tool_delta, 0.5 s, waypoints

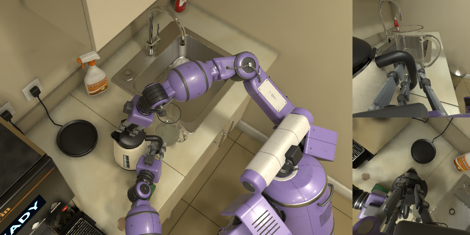R -108 1170 617, -41 91 1, 7 2 100, 21. L 16 1311 608, 28 30 91, 96 -11 -26, 24. Camera 2339, 6 87 49, 100 -7 0

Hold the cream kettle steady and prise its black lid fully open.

R498498496501504499479 L498501501498502494476
